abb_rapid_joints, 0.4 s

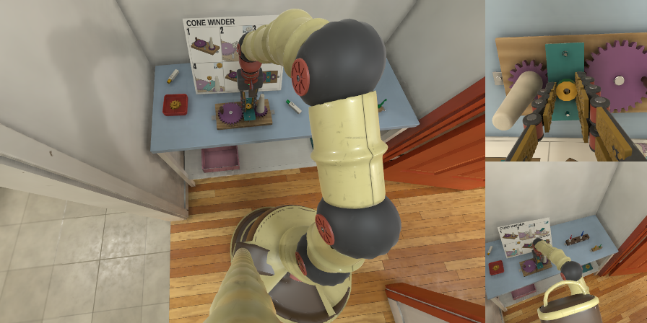R joints -30 19 28 83 0 51 9, 560 307 75, -1 0 -100, -35 94 0, 25. Torso joints 41. Camera 32 208 785, 35 8 -93, 23 -97 0
MoveAbsJ [-30.0,18.8,27.8,82.9,0.1,50.6,9.4], vmax, fine, tool0;
g_MoveTo 25.0;
Set_torso [40.8];

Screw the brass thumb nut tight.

MoveAbsJ [-30.1,19.0,27.7,82.6,0.0,50.9,63.9], vmax, fine, tool0;
g_MoveTo 0.2;
